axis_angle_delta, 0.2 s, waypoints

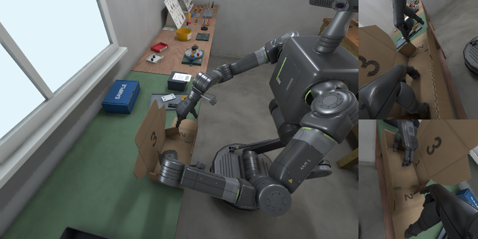R 486 79 861, -6 -7 -100, 79 61 -9, 72, tips 15 -12 123, 15 106 123, 6 44 74, -9 41 66, -21 39 59. L 525 311 817, 3 0 -100, -25 97 -1, 75, tips 15 -2 124, 24 -92 126, 6 -91 125, -10 -40 67, -21 -39 60. Base. Camera 457 626 1489, 8 -66 -74, -99 -12 0

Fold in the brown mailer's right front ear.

right position: 0.0 4.0 0.1; rotation: -0.94 -0.31 0.13 3.9; gripper: 7.2; thumb: 0.0 0.1 0.0; middle: 0.0 0.0 0.0; ring: 0.0 0.0 0.0; little: 0.0 0.0 0.0
left position: -0.2 0.0 -1.0; rotation: 0.82 0.58 0.04 1.2; gripper: 7.6; thumb: 0.1 -0.1 0.0; index: 0.0 0.0 0.0; middle: -0.1 -0.5 0.2; ring: 0.0 0.0 0.0; little: 0.0 0.0 0.0
base: 0.0 0.0 0.0
